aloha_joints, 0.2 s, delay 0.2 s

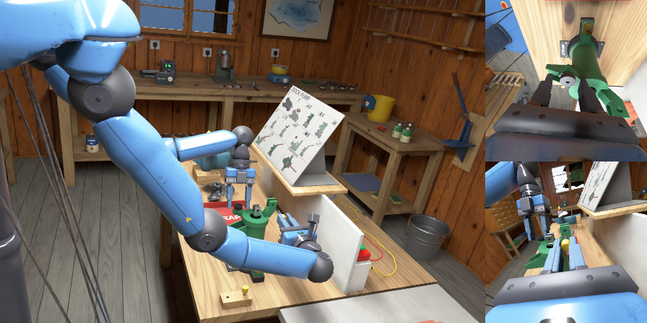R joints 25 28 46 88 -95 74, 607 -221 1017, 34 94 0, 94 -34 0, 16. L joints -21 35 68 21 -105 -93, 559 -54 991, -17 -30 -94, 87 -50 0, 50. Torso joints 777. Base. Camera -136 -884 1623, 59 70 -40, 79 -60 11
[-0.373, 0.608, 1.192, 0.364, -1.835, -1.629, 0.53, 0.444, 0.493, 0.805, 1.541, -1.664, 1.293, 0.17, 0.777, 0.000, 0.000, 0.000]

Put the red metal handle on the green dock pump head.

[-0.326, 0.609, 1.290, 0.359, -1.941, -1.628, 0.53, 0.443, 0.491, 0.808, 1.541, -1.664, 1.295, 0.00, 0.777, 0.000, 0.000, 0.000]
